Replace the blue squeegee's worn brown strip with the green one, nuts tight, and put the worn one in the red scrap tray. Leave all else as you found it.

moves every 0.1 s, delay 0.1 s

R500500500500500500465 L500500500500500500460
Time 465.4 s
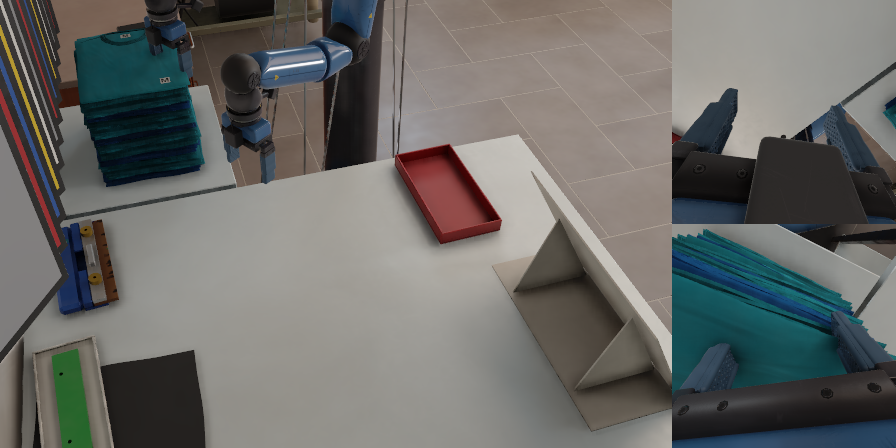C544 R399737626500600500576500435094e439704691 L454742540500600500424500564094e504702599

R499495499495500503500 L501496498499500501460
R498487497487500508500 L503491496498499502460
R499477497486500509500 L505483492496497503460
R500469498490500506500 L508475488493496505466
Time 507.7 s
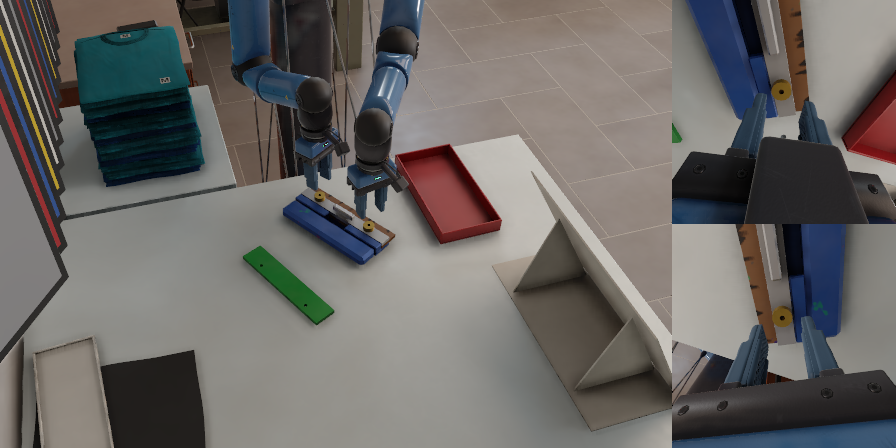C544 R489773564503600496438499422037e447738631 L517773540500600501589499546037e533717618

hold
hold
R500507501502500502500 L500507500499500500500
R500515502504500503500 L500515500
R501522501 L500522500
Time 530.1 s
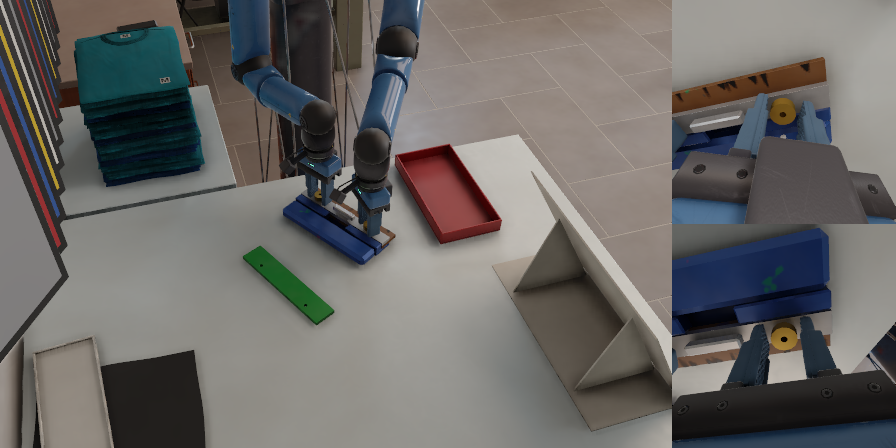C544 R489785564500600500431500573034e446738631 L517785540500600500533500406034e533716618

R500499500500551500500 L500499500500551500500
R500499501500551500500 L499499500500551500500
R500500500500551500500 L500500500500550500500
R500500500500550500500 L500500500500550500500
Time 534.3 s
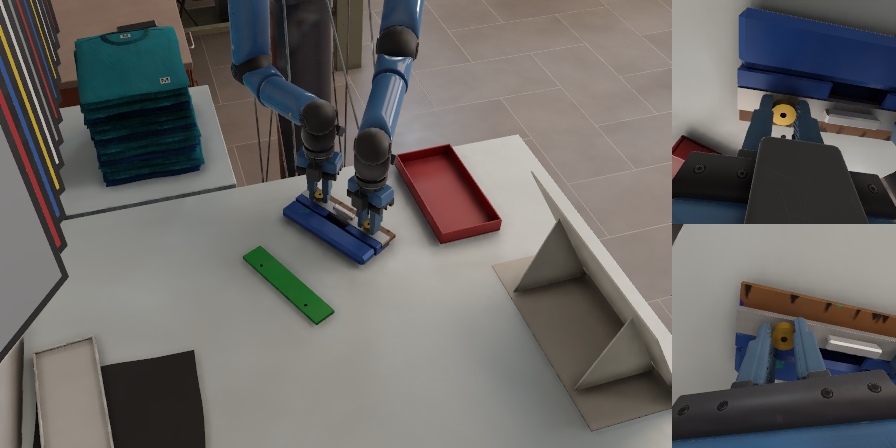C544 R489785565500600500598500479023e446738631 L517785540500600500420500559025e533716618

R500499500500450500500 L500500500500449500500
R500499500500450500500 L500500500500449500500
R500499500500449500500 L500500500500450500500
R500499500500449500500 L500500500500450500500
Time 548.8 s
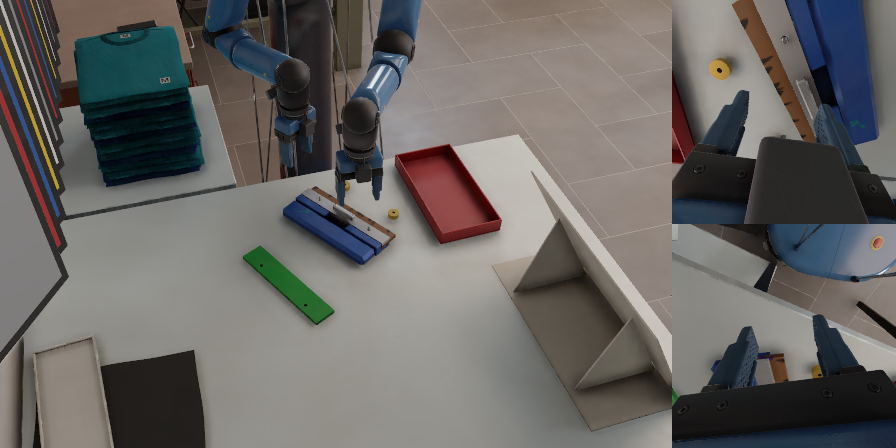C544 R474778593500600500564500576058e427728656 L510776553500600500401500485072e532725630

R499500500 L487499497500546500500
L488499498500543500500
L489499499500536500500
L493499500500525500500
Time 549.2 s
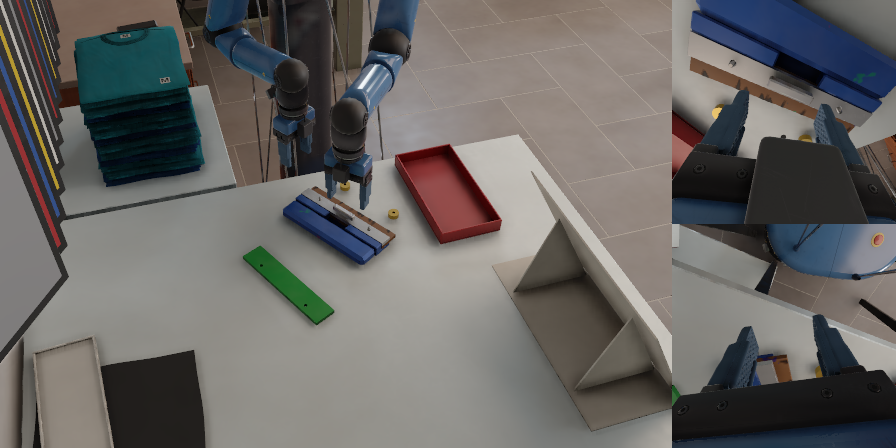C544 R474778593500600500566500575058e427728657 L505776552500600500414500551072e530723628

L496499500500514500500
hold
hold
hold
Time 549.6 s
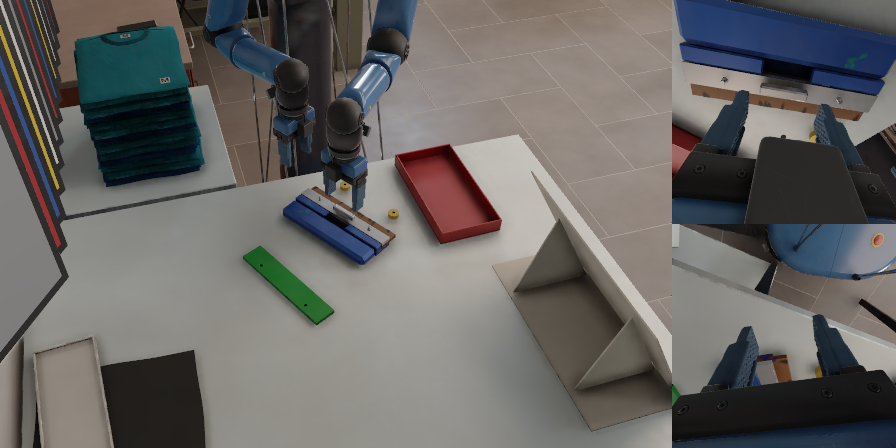C544 R474778593500600500565500576058e427728657 L503775552500600500425500566072e529723628

L500505500
L500511500
L500517500
L500521500
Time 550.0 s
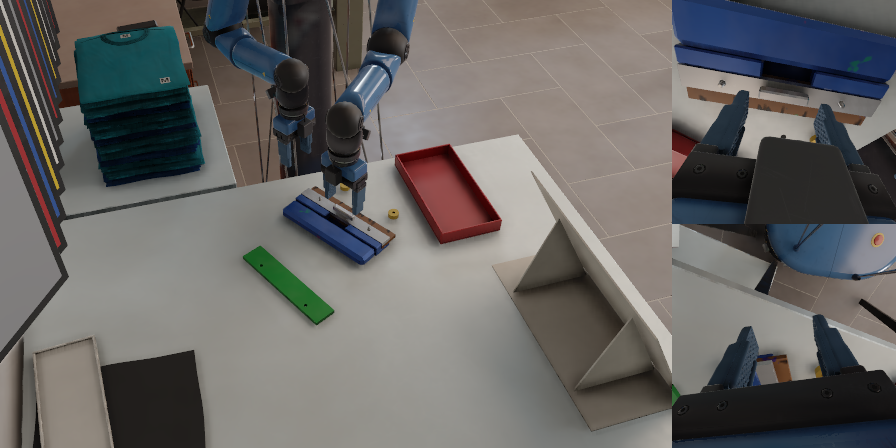C544 R474778593500600500565500576058e427728657 L503779552500600500425500566072e529723628

L500518500
L500512501
L500505501500500501500
L500501500
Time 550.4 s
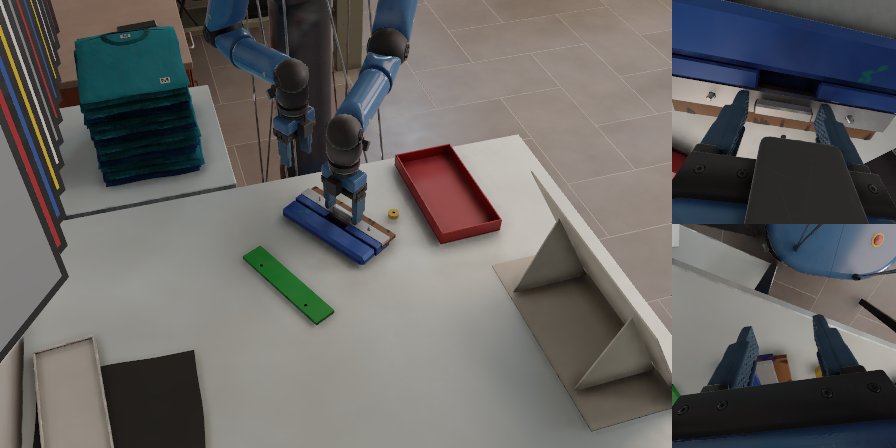C544 R474778593500600500565500576058e427728657 L503786552500600500425500566072e529723628

hold
L500500500
L500500500500500500477
hold
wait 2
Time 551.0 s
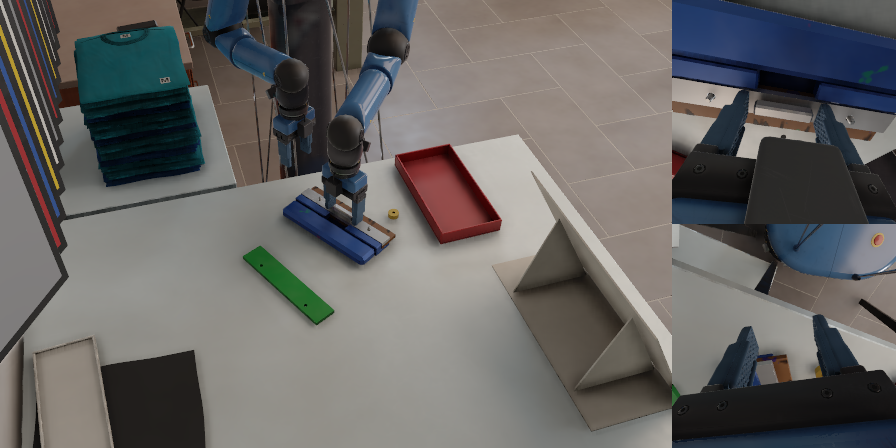C544 R474778593500600500565500576058e427728657 L503786552500600500425500566071e529723628

hold
hold
L500499500
L500493500
L500487500
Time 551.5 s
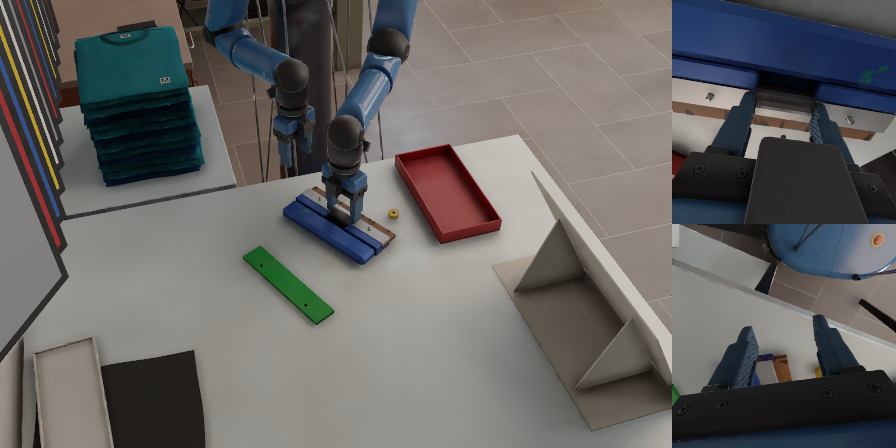C544 R474778593500600500565500576058e427728657 L503786552500600500425500566059e529723628

L500485500
L500485500
L500490500
hold
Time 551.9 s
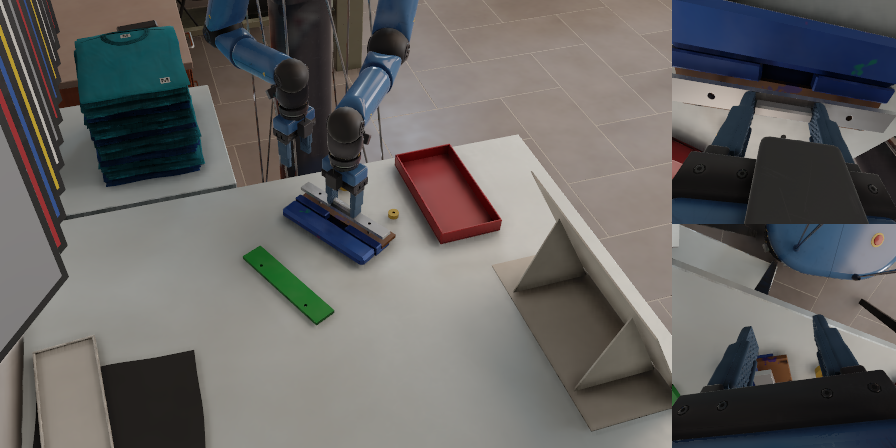C544 R474778593500600500565500576058e427728657 L503780552500600500425500566059e529723628

hold
L507499504
R501500499 L516498509500500499500
R505500495 L527497514
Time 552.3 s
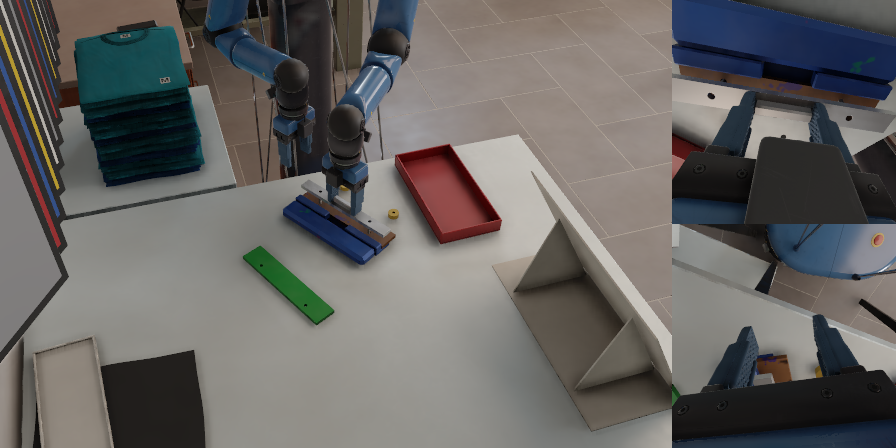C544 R474778593500600500565500576058e427728657 L504779553500600500425500566059e530724629

R509499489 L537496519
R516498480500501501500 L543496522
R522498472 L545496523
R526498467500500500500 L545496523
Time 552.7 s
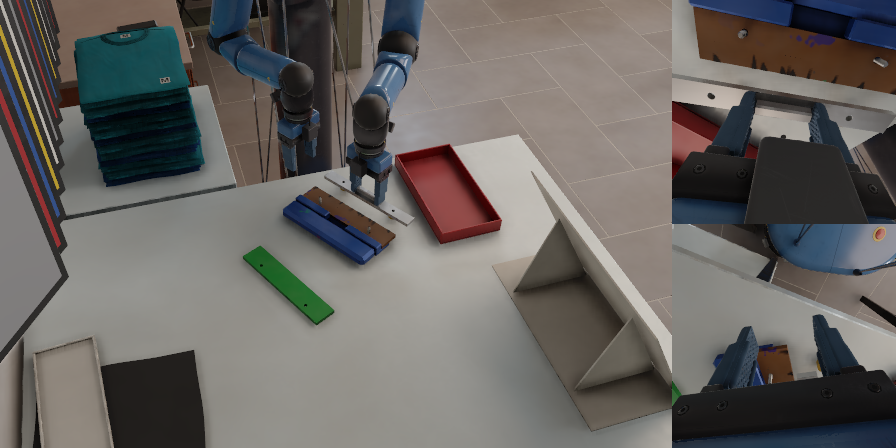C544 R478778587500600500566500575058e431731651 L519778561500600500425500566059e537730638

R528498464 L545496523
R528498463 L545496524
R528498464 L545496524
R526498467 L545496524
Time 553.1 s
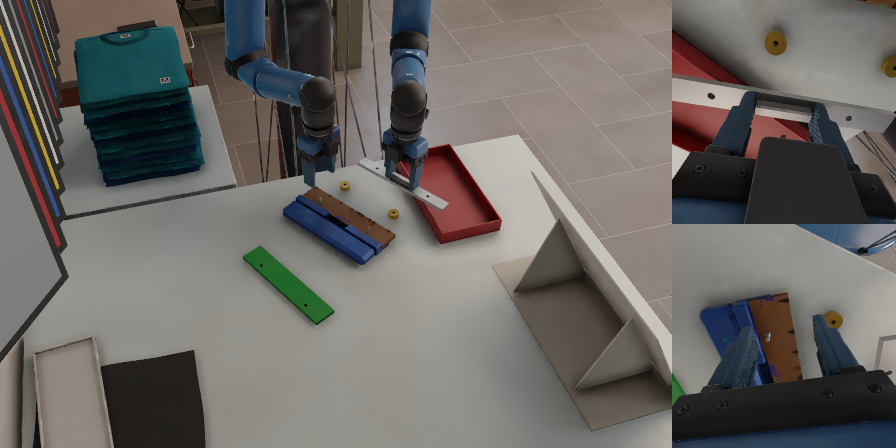C544 R490777572500600500566500575058e444738633 L539776571500600500425500566059e544735649

R524498470 L546495523
R517498478 L546495523
R510498486 L545496523499500499500
R505499494 L545496523498500499500
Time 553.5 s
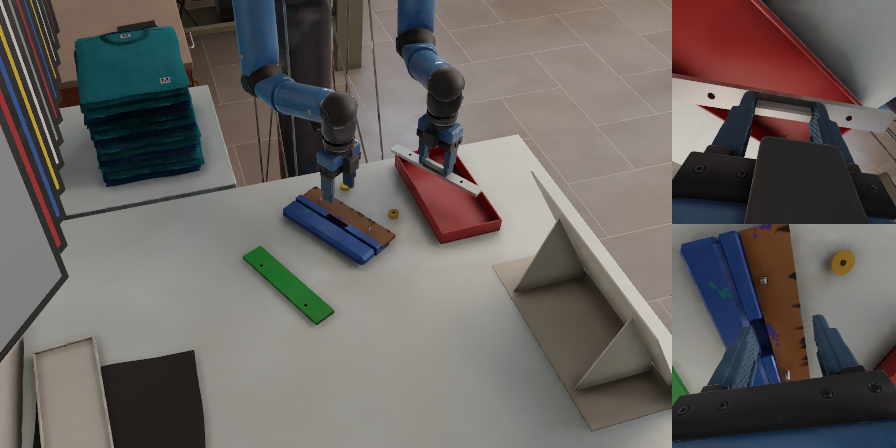C544 R501776559500600501566500575058e454739620 L560774582500600500425500566059e548737658

L545495524
L543495522499500499500
L540496519499500498500
L530498514
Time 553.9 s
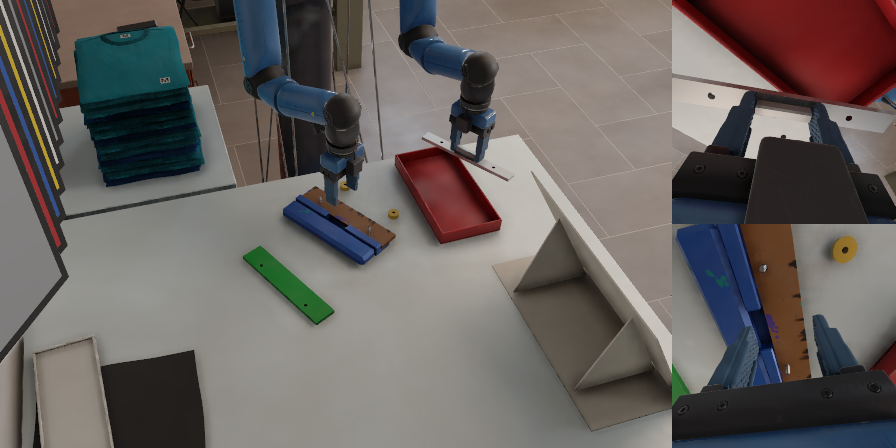C544 R502776557500600500566500575058e455739618 L579772592500600497425502566059e550738664

L519498509499500499500
L509498504
hold
hold
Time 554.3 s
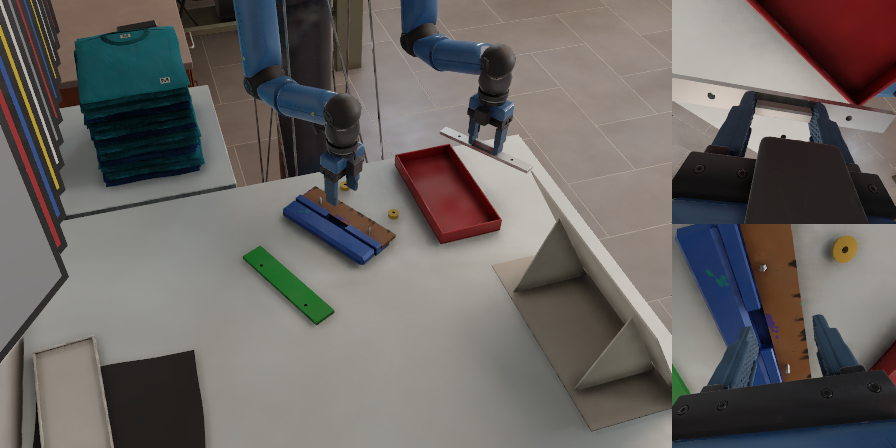C544 R502776557500600500566500575058e455739618 L589772597502600496425504566059e551738666

L500500500
R500501499
R501508499
R501516499
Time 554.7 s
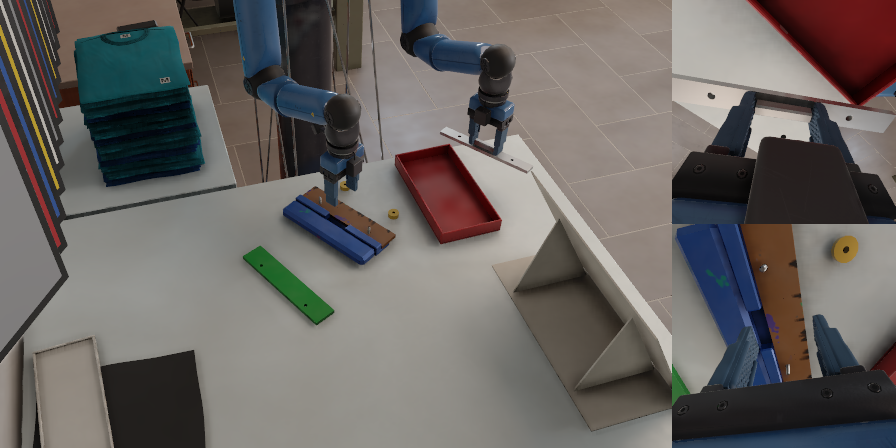C544 R502777557500600500566500575058e455739618 L589772597502600496425504566059e551738666

R501523498
R501527498
R501523499
R500516500
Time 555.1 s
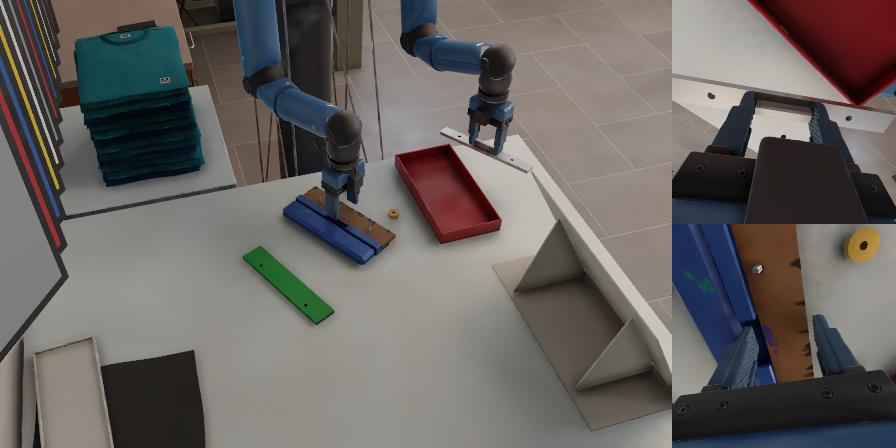C544 R502787556500600501566500575058e455739619 L589772597502600496425504566059e551738666

R500508500
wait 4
R500500501500500500480
hold
R500499500
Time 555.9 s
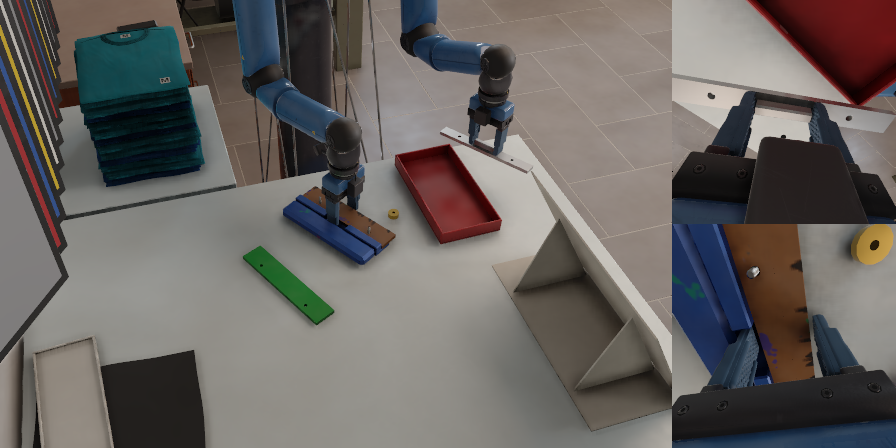C544 R503791556500600500566500575058e454739619 L589772597502600496425504566059e551738666

hold
hold
hold
R500497500
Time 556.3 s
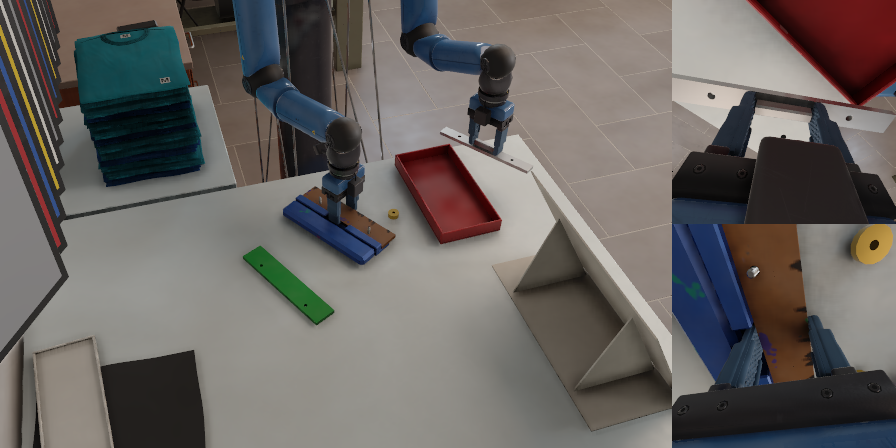C544 R503791556500600500566500575049e454739619 L589772597502600496425504566059e551738666

R500493500
R500488500
R500485500
R500485500
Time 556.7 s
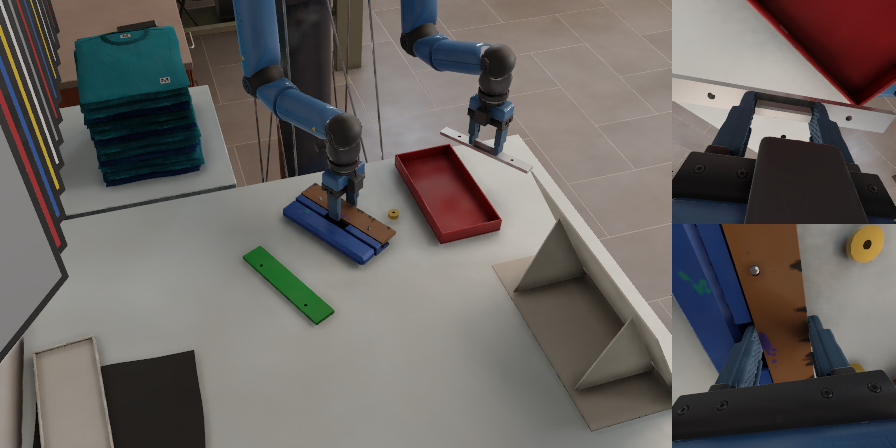C544 R503787556500600500566500575049e454739619 L589772597502600496425504566059e551738666

R500487500
R500491500
hold
hold
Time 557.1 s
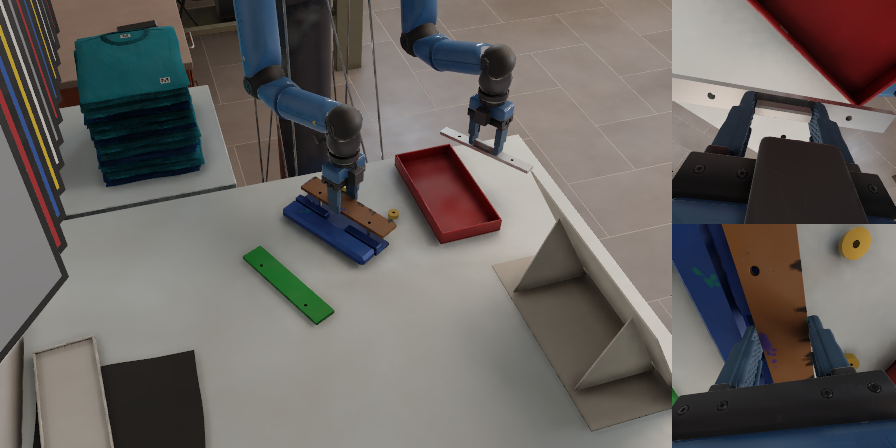C544 R503782556500600500566500575049e455739618 L589772597502600496425504566059e551738666

hold
R506497505500502500500
R514494511500504500500
R524492518499507499500
R532491524500510499500
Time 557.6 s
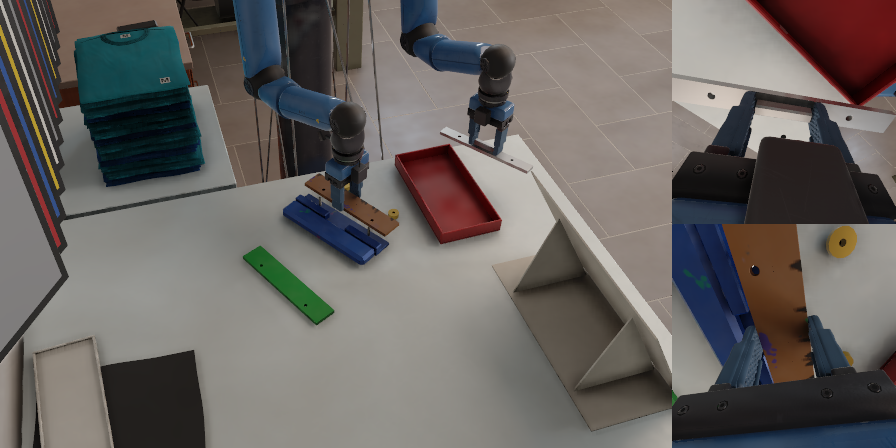C544 R506781558500600500568500573049e456739618 L589772597502600496425504566059e551738666

R538493529501512500500
R541496531500513500500
R542498531500513499500
R543499531501512499500
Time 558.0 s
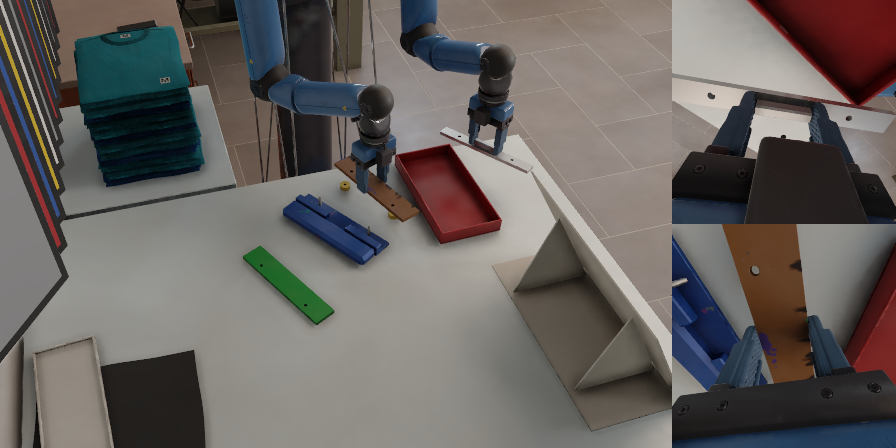C544 R522779571499600499580501560049e459739617 L589772597502600496425504566059e551738666

R543499532501512499500
R542499531500513499500
R540499529500512500500
R536499527501511500500
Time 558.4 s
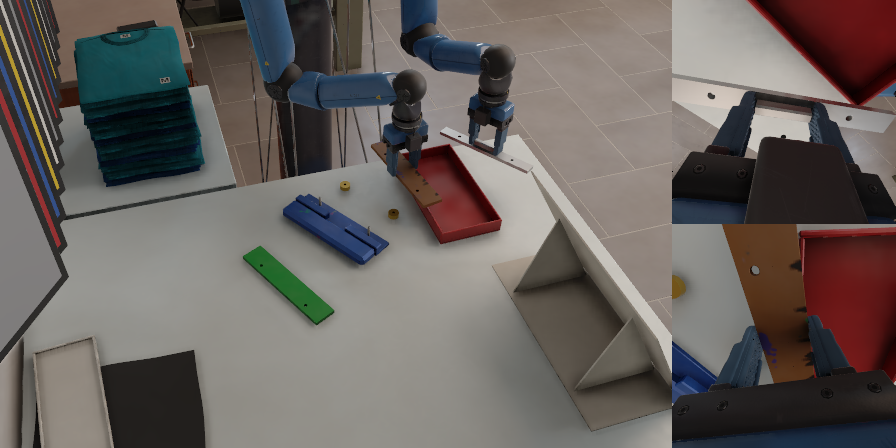C544 R540778584500600499590500543049e468737615 L589772597502600496425504566059e551738666

R527499520501508499500
R517499513500505499500
R508499506
hold
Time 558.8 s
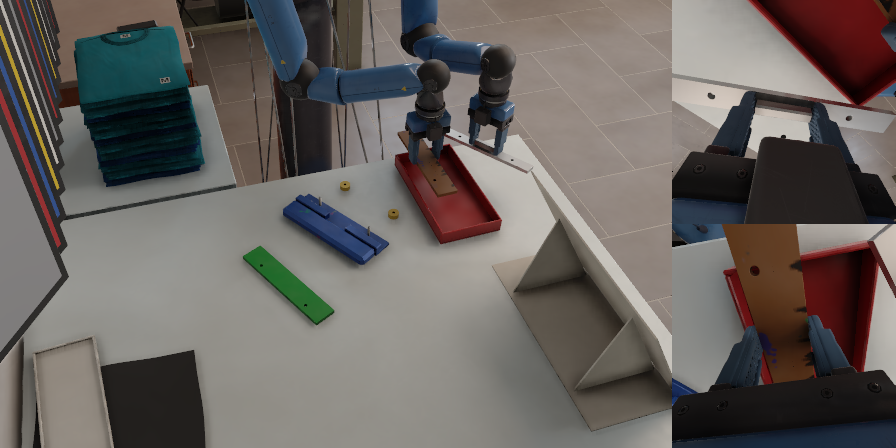C544 R553778594500600500595500531049e477736615 L589772597502600496425504566059e551738666

R500499500
hold
R501500499
R504499493
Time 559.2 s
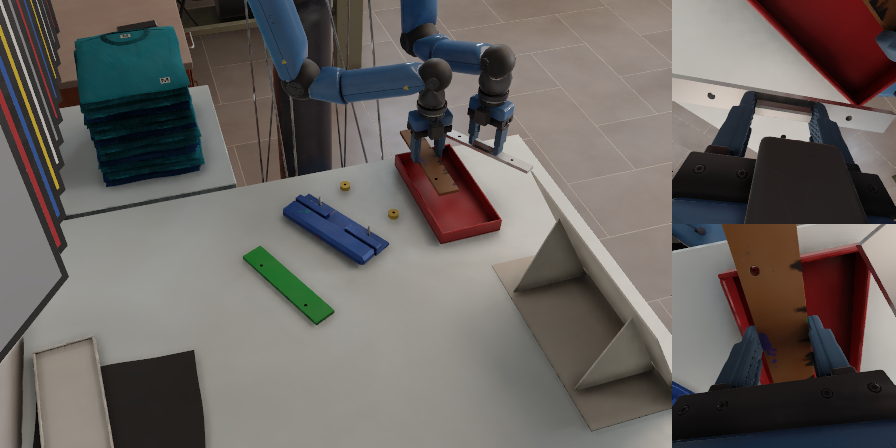C544 R553778594500600500595500531049e477735615 L589772597502600496425504566059e551738666

R509499484500501500500
R515499475
R519500469 L500499500
R517507472
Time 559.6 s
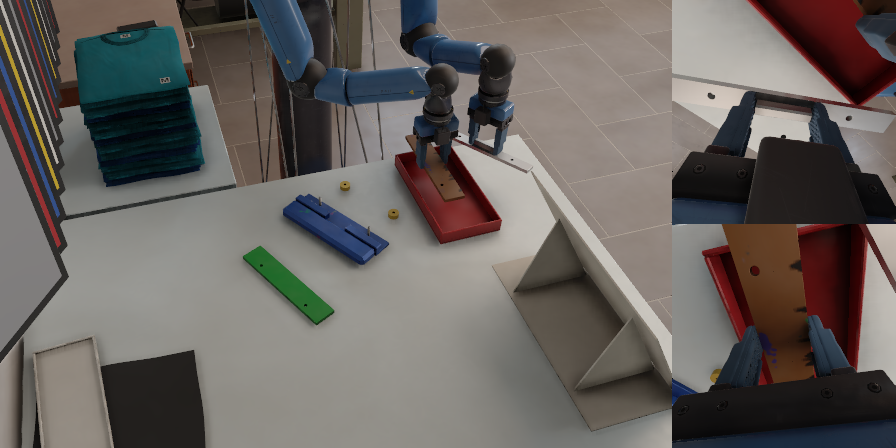C544 R557778587500600500595500530049e483734612 L589772597502600496425504566059e551738666

R513514480
R507520490
R501523497
R499520501
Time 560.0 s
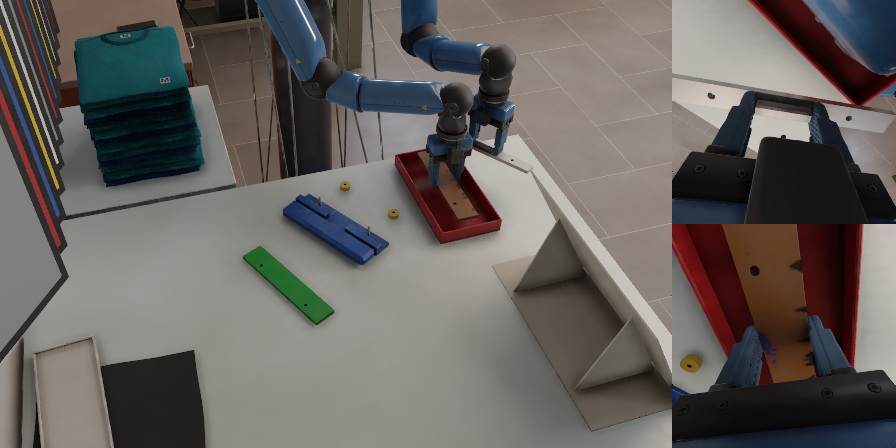C544 R563785578500600500595500530049e489730607 L589772597502600496425504566059e551738666

R499514501
R500507501
hold
hold
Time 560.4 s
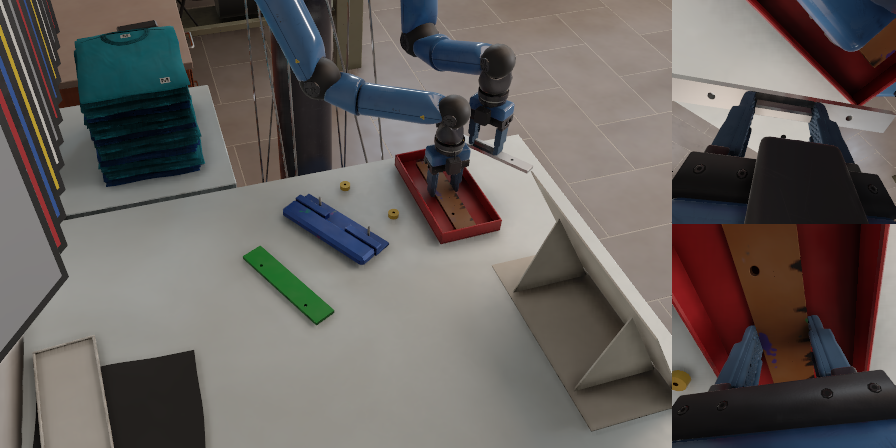C544 R563791578500600500595500530049e489730607 L589772597502600496425504566059e551738666

R500500500500500500515
hold
hold
hold
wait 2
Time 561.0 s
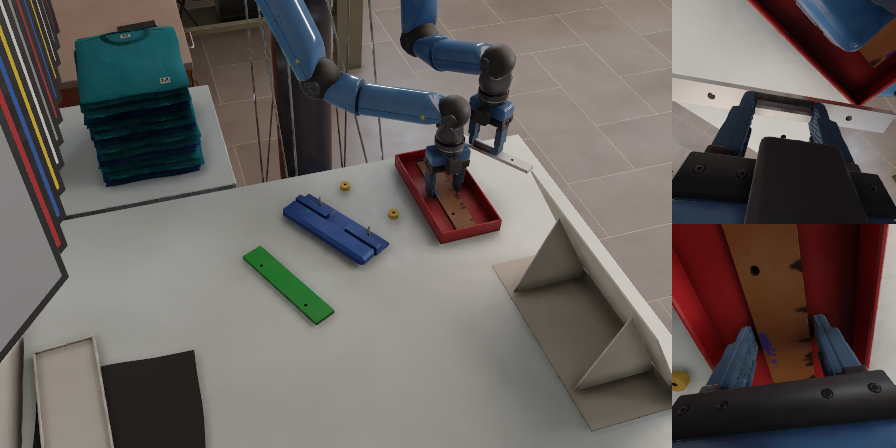C544 R563791578500600500595500530064e489730607 L589772597502600496425504566059e551738666

R500498500
R500491500
R499483500
R497475499
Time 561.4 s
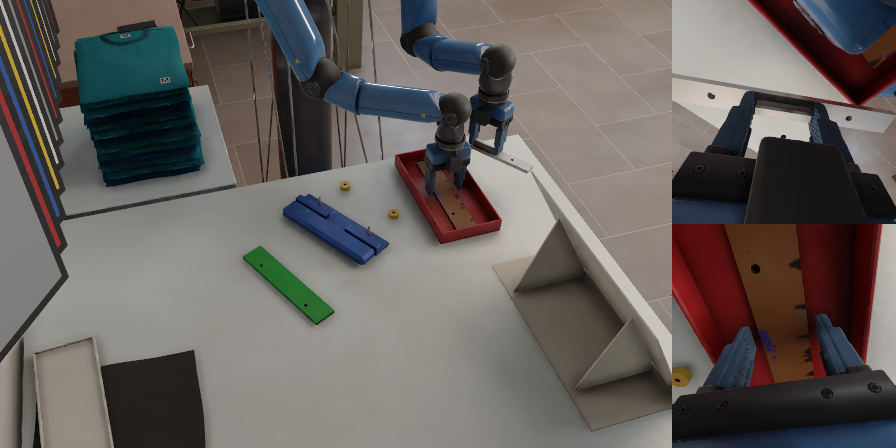C544 R563789578500600500595500530064e489730607 L589772597502600496425504566059e551738666

R494471496
R485478489500498500500
R475489482500496500500
R466496476500496501500
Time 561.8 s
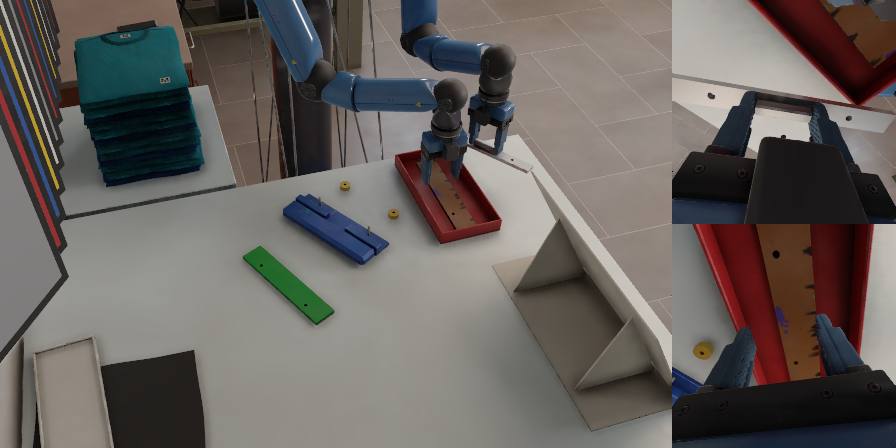C544 R558778575501600500595499532064e487731607 L589772597502600496425504566059e551738666

R460498471500495501500
R458500469500494500500
R457500469500495500500
R457500469500495501500
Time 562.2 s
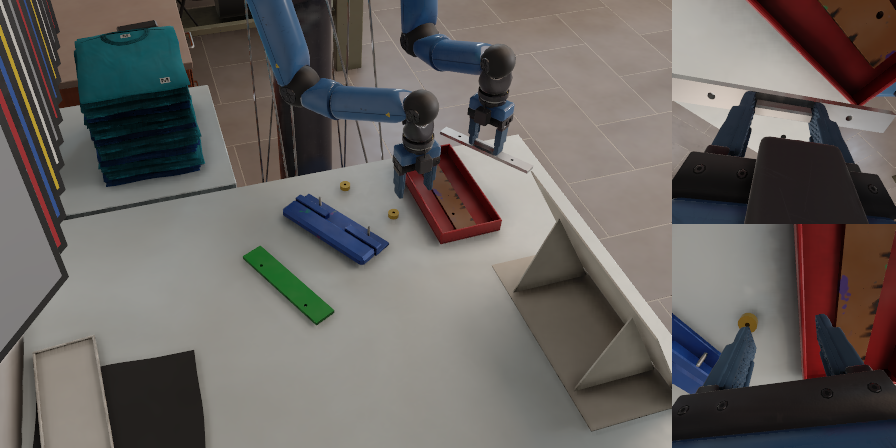C544 R541778561501600500592499540064e477734606 L589772597502600496425504566059e551738666

R458500469499494501500
R458500469499494500500
R458499469500495500500
R457500469500495501500
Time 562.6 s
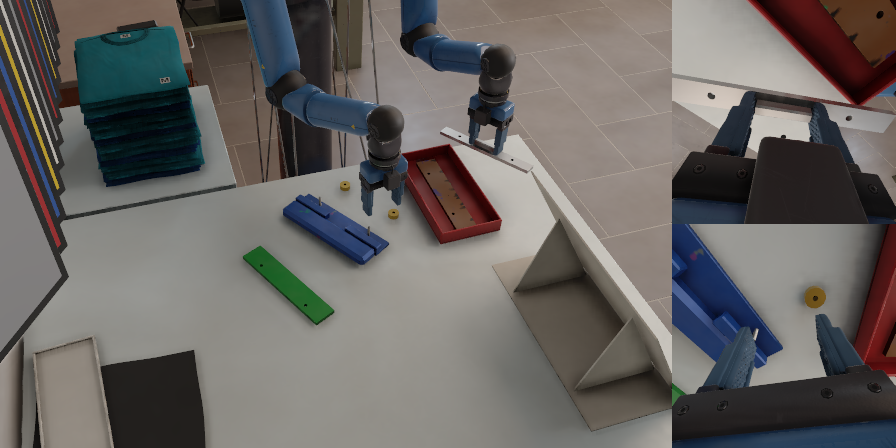C544 R522778548501600500588499547064e469736605 L589772597502600496425504566059e551738666

R458500469499494501500
R458499469499494501500
R458499469500495501500
R458499469500495500500
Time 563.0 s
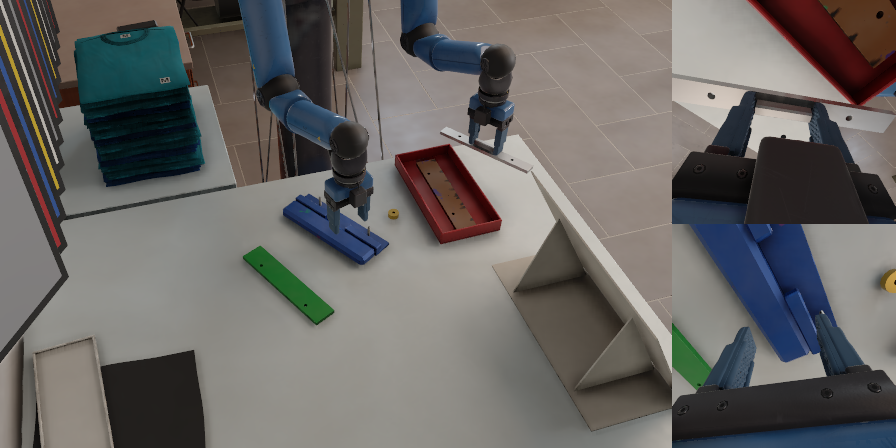C544 R503778534500600500584499555064e465736602 L589772597502600496425504566059e551738666

R458500469499495500500
R458500468499495501500
R458499469500494501500
R460499470500494501500
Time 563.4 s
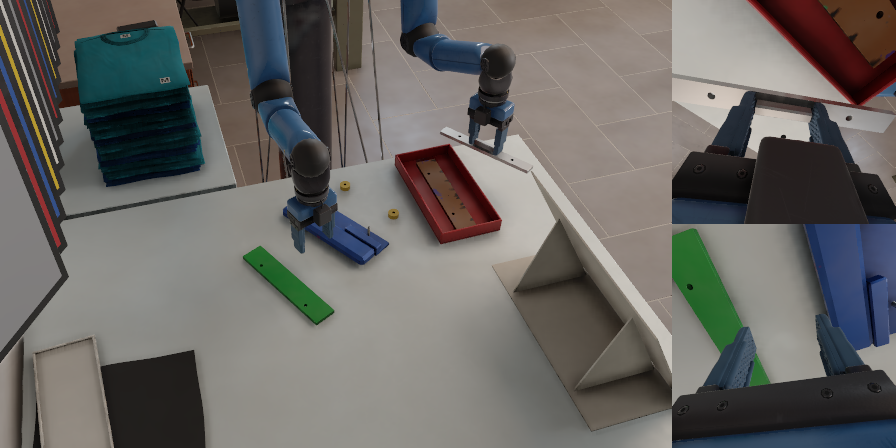C544 R485778520501600501579499562064e462735595 L589772597502600496425504566059e551738666

R463499473499495501500
R472499479499497500500
R483499487499498500500
R492499494
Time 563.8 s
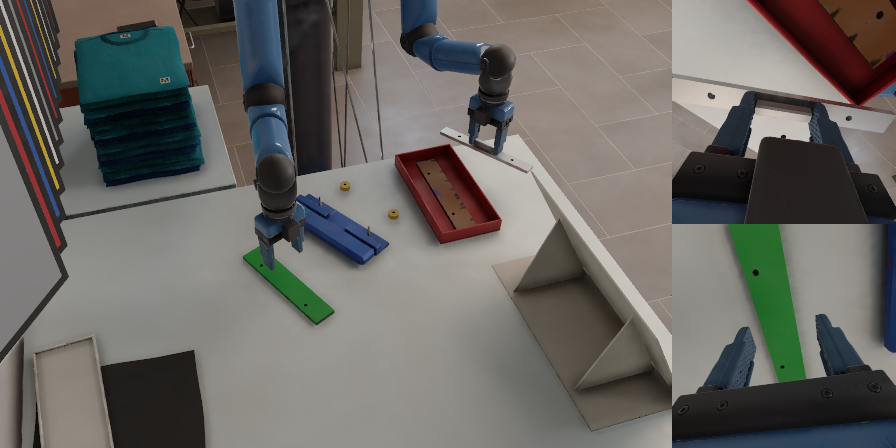C544 R470777509501600500574499567064e458732587 L589772597502600496425504566059e551738666

hold
hold
hold
R501508499
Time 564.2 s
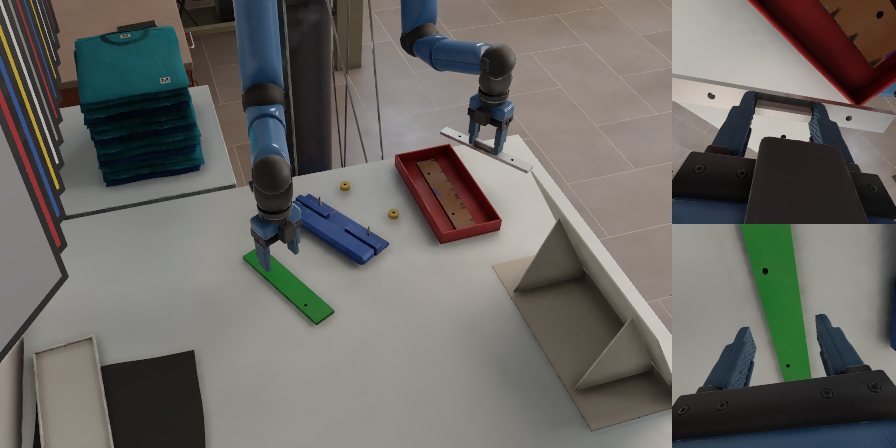C544 R469777508500600500574500567064e458732586 L589772597502600496425504566059e551738666

R502517497
R503525496
R504529496
R503525498
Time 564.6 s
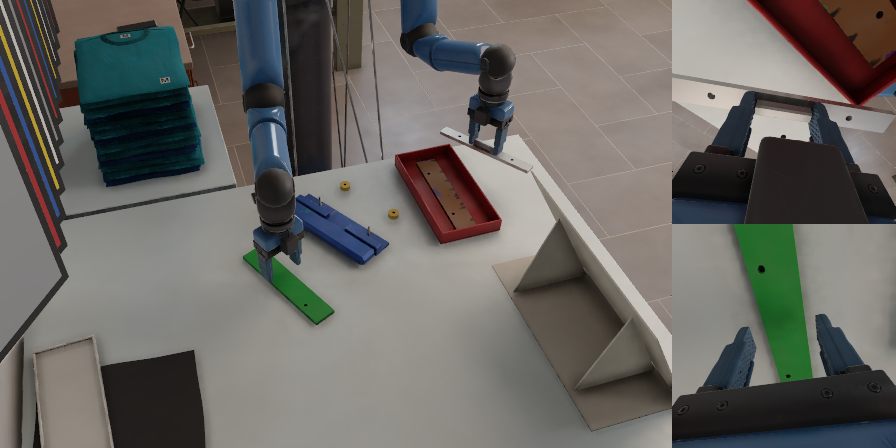C544 R470786507500600500574500567064e458732586 L589772597502600496425504566059e551738666

R501517499500500500500
R500509500
hold
hold
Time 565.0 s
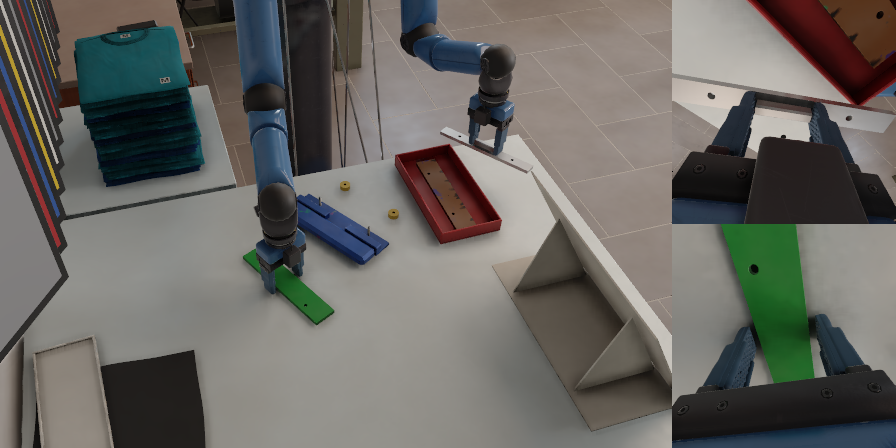C544 R471793506500600500574500567064e459731585 L589772597502600496425504566059e551738666

hold
hold
R499499500500500500475
hold
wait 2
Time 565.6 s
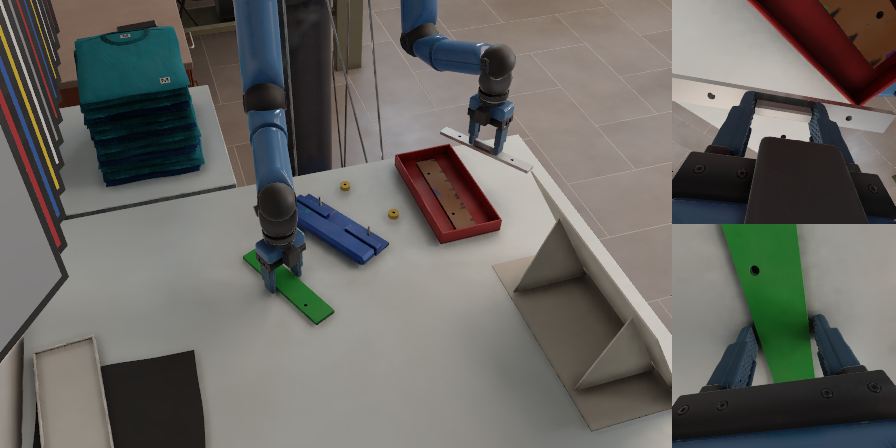C544 R471793506500600500574500567053e458731585 L589772597502600496425504566059e551738666

hold
hold
R500498500
R500491500
R500484500
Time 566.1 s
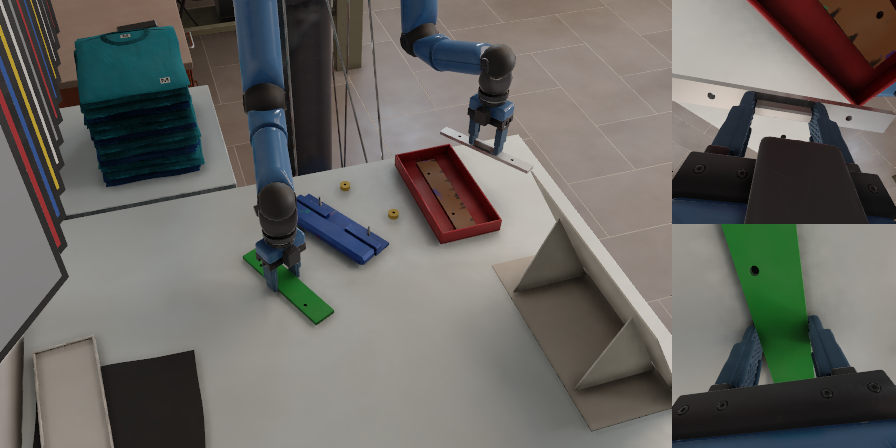C544 R471792506500600500574500567049e458731585 L589772597502600496425504566059e551738666

R500481501
R500481501
R500488500
hold
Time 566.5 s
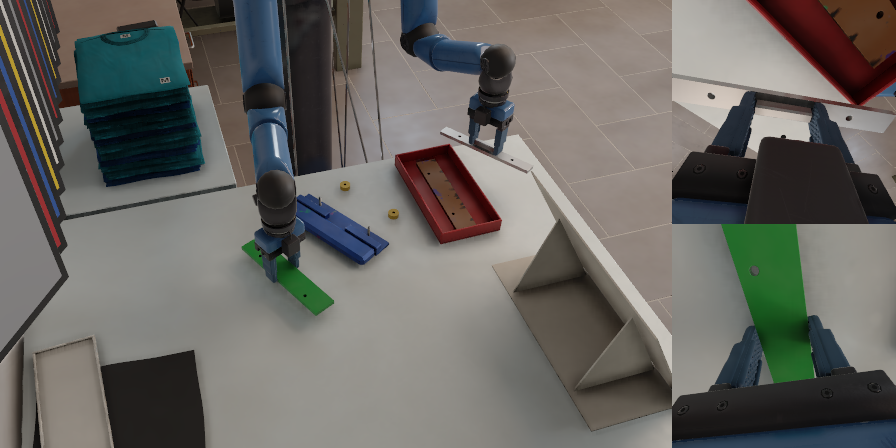C544 R471784506500600500574500567049e458732585 L589772597502600496425504566059e551738666

hold
hold
R505496507500499500500
R510491516
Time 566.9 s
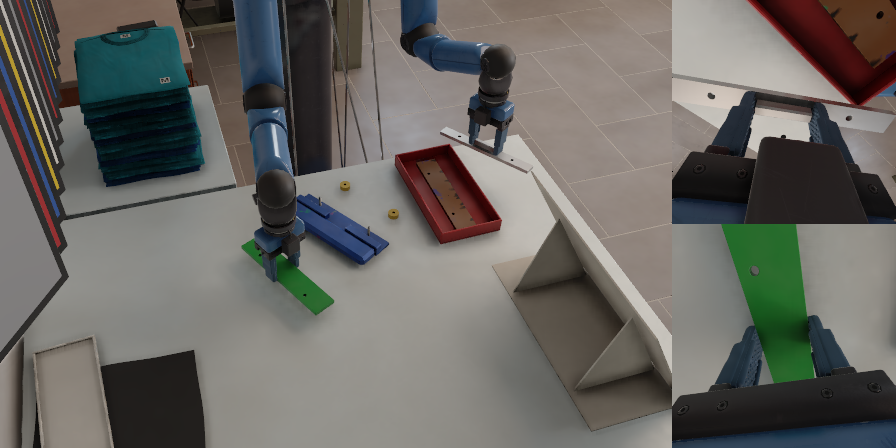C544 R471784507500600500574500567049e458731585 L589772597502600496425504566059e551738666

R517488527500498500500
R523486536500498500500
R527489542500498500500
R529493545500497500500
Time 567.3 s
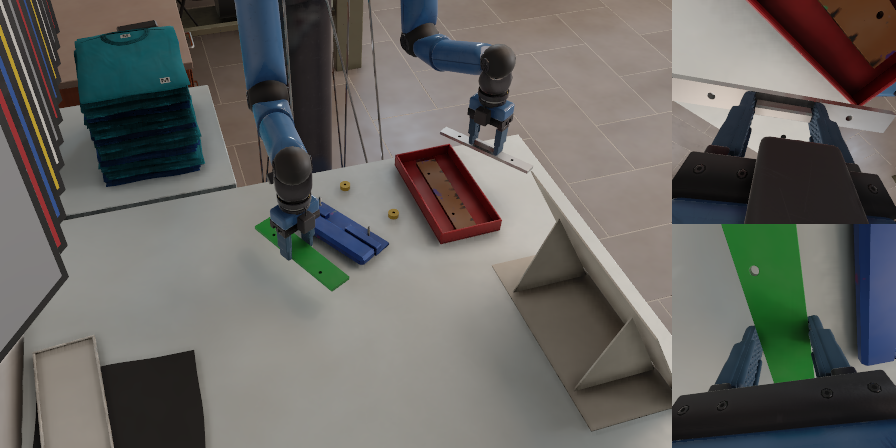C544 R479779520500600499572501569049e459735594 L589772597502600496425504566059e551738666

R529497546501497500500
R529499546501497500500
R529500546500497499500
R529500545500497499500
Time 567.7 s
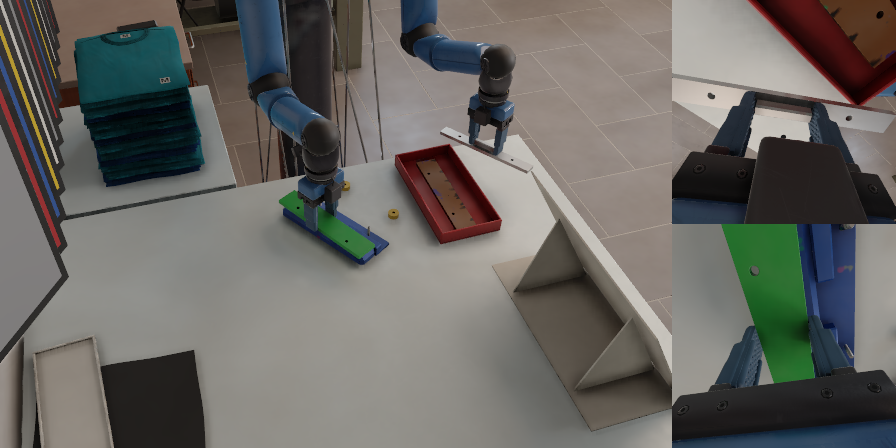C544 R492778540499600499569501573049e459738608 L589772597502600496425504566059e551738666

R525501538
R519503530501498500500
R511509518
R505513508
